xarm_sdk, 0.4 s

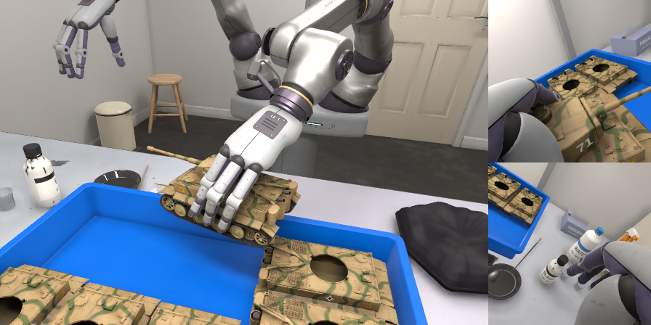R 570 -349 246, 0 0 -100, 100 -9 0, 106, tips 16 -12 136, 28 115 137, 5 116 138, -18 116 134. L 763 46 131, 6 -32 -95, -99 12 -10, 106, tips 16 12 136, 28 -113 138, 6 -111 138, -17 -112 133. Camera 1139 213 412, -82 -30 -48, -36 93 3
right.set_servo_cartesian([569.8, -349.1, 246.1, 180.0, 0.1, 84.8])
right.set_gripper_position(850)
right.move_thumb(16.4, -12.1, 135.7)
right.move_index(28.4, 114.7, 137.3)
right.move_middle(5.5, 115.8, 137.9)
right.move_ring(-17.6, 115.8, 133.9)
left.set_servo_cartesian([762.6, 46.0, 131.5, -174.1, -17.9, -98.6])
left.set_gripper_position(850)
left.move_thumb(16.0, 12.1, 135.5)
left.move_index(28.2, -113.4, 137.6)
left.move_middle(5.5, -111.3, 137.8)
left.move_ring(-17.2, -111.6, 133.4)

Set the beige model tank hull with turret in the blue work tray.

right.set_servo_cartesian([569.8, -349.1, 246.0, 180.0, 0.0, 84.8])
left.set_servo_cartesian([813.1, 7.6, 132.6, -172.2, -17.3, -85.3])
left.set_gripper_position(751)
left.move_thumb(15.8, -9.2, 139.7)
left.move_index(27.4, -101.9, 140.2)
left.move_middle(5.5, -105.6, 138.0)
left.move_ring(-17.3, -106.9, 134.3)
